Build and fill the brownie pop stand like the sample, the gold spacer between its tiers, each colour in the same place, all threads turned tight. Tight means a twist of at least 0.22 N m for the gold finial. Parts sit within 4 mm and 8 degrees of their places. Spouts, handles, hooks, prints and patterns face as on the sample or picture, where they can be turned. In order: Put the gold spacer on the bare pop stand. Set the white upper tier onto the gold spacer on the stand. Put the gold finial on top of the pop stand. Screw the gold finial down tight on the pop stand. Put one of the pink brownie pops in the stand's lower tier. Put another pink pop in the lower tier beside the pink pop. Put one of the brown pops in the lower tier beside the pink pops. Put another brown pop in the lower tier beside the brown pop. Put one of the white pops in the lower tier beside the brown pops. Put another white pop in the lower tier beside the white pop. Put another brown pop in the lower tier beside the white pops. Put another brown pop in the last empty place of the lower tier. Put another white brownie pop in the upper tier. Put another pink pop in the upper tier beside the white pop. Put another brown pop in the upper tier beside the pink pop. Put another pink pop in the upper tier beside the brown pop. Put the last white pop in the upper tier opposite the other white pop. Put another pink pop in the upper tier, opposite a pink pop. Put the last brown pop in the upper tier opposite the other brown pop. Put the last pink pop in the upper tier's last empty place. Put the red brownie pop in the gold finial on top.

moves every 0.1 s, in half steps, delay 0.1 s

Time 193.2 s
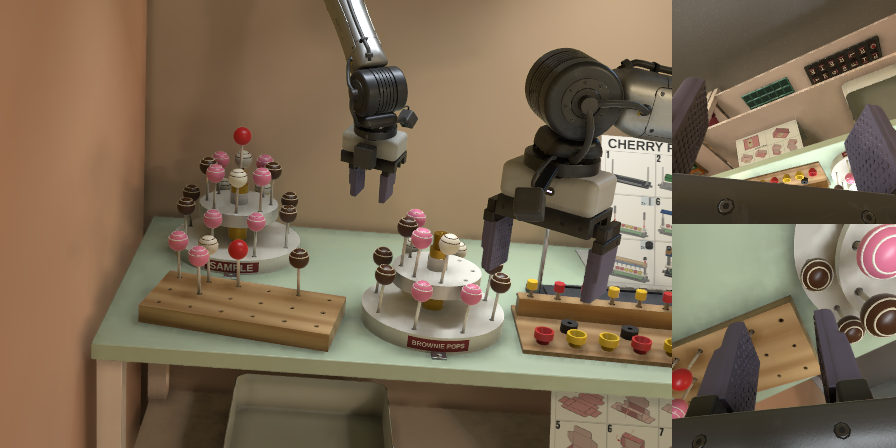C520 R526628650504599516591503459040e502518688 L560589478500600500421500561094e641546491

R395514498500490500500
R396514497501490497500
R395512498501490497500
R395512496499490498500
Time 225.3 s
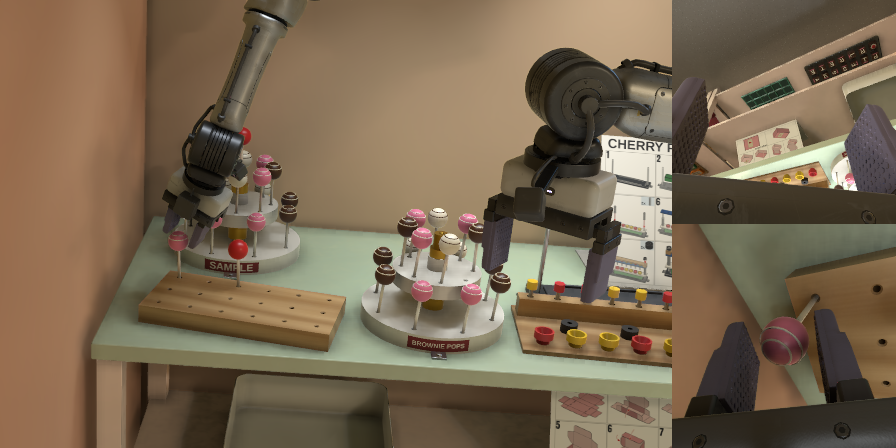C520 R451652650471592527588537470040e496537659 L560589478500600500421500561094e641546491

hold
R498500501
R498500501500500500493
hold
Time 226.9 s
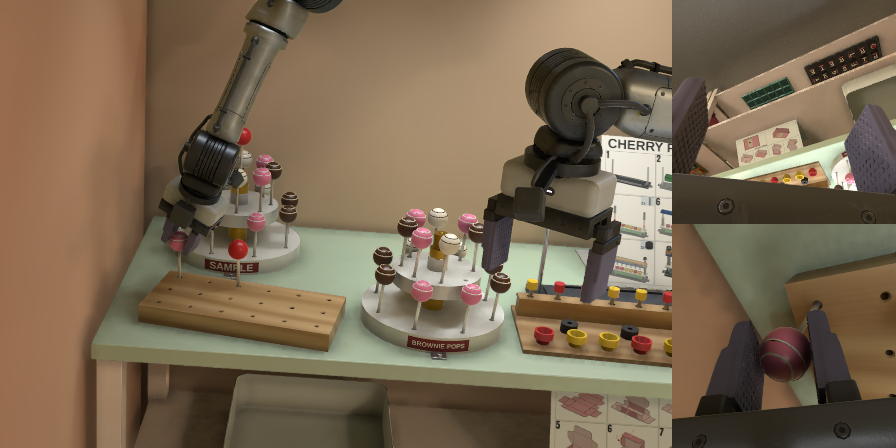C520 R450655650471591528588537471031e498540656 L560589478500600500421500561094e641546491

hold
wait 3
R500472500
R497442499
R496412500498504501500
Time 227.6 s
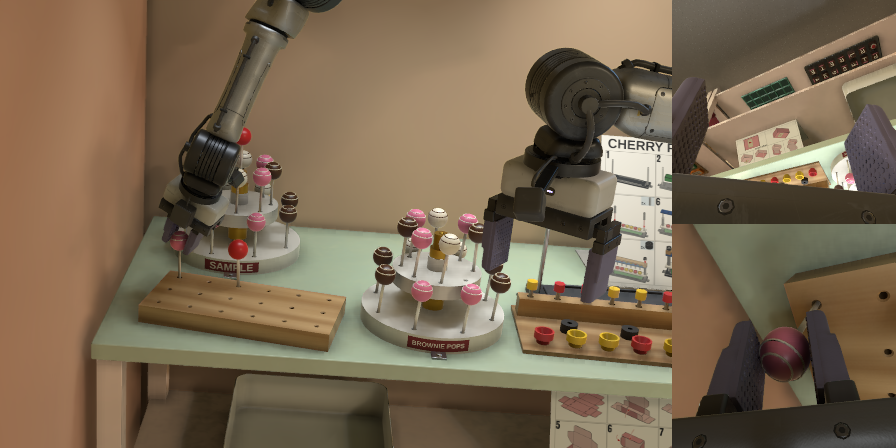C520 R450651650471591528588537471031e495535660 L560589478500600500421500561094e641546490

R502398499498506501500
R516392499500506500500
R530394495500508500500
R556410491500508500500
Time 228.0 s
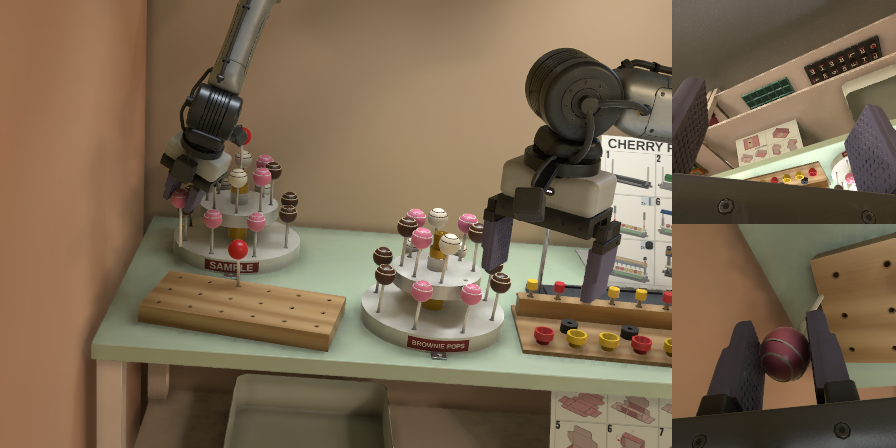C520 R452630650471591528587538467031e492517672 L560589478500600500421500561094e641546491

R579428486498508501500
R601452483498508501500
R610472482500508500500
R614484482500506500500
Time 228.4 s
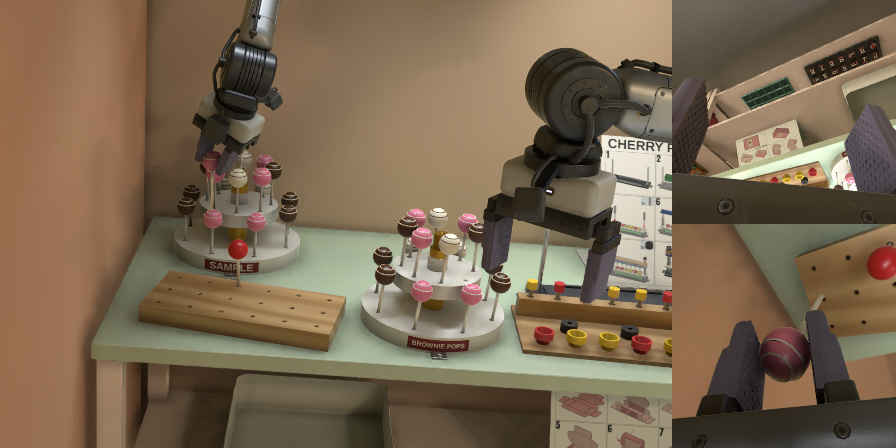C520 R469616647471591529584539462031e493507679 L560589478500600500421500561094e641546491

R614488482500506500500
R614488482500506500500
R613488480498506501500e499516491
R614486482498506501500e499522487
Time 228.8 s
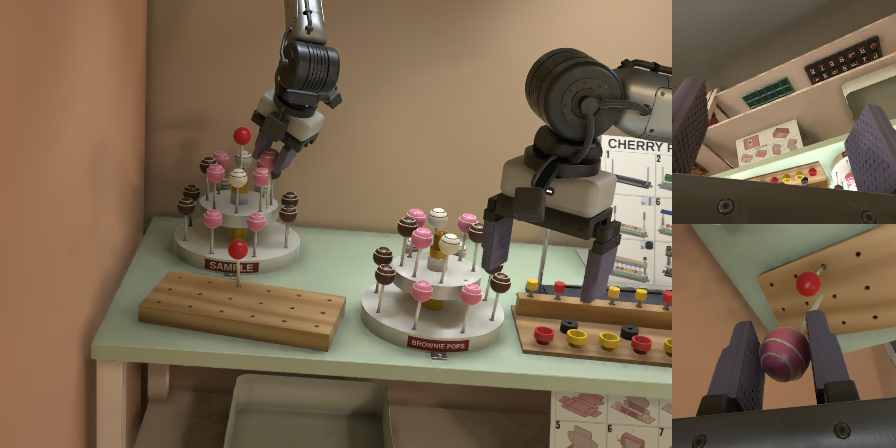C520 R489614643472591530582539459031e494508680 L560589478500600500421500561094e641546491

R613486480500506500500
R614488482500506500500
R614488482500506500500
R611488481501506502500
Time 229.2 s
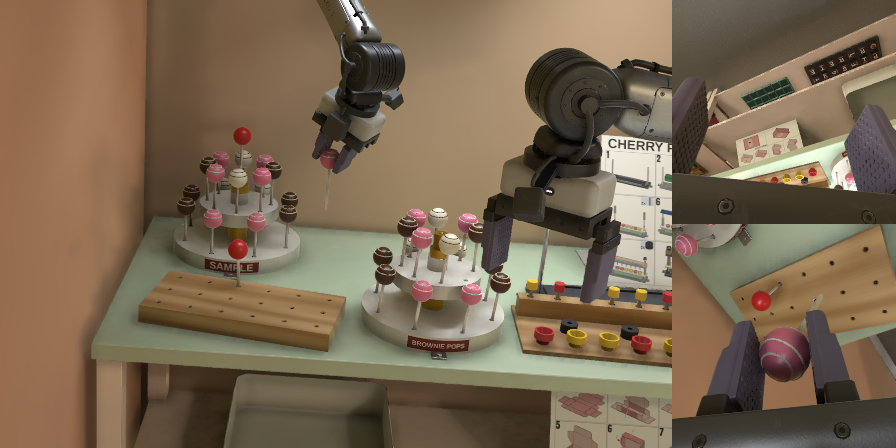C520 R516611639472591531580539455031e494517676 L560589478500600500421500561094e641546491

R611488481501506502500
R611488481500506500500
R612488483500506500500e525582461
R611490481498506501500e535590454
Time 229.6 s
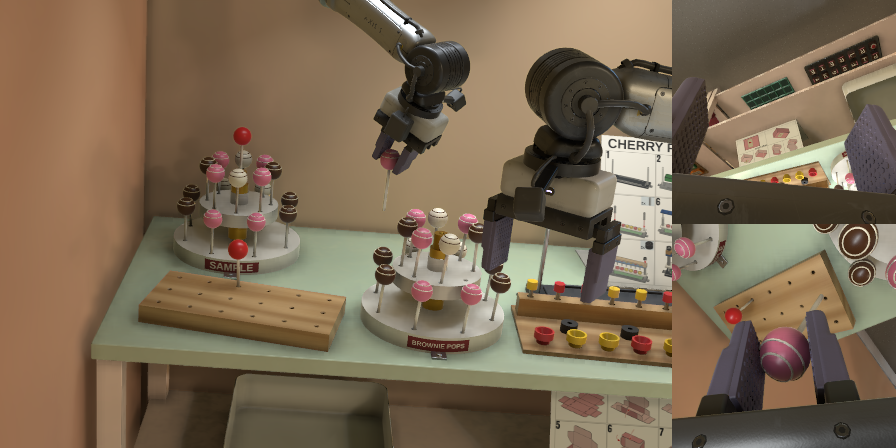C520 R540608635473591532578540451031e498533669 L560589478500600500421500561094e641546491

R611496481498508501500e546596454
R606520484500508500500
R595546485501508502500
R566578489499508503500
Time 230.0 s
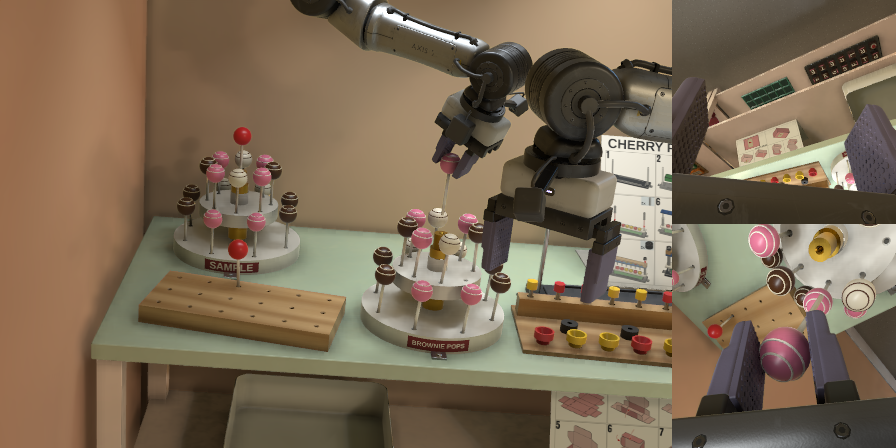C520 R560608632474591532575540447031e506548662 L560589478500600500421500561094e641546491

R538596492498508501500
R513592499e526526486
R504576500500504500500e516518485
R499544498
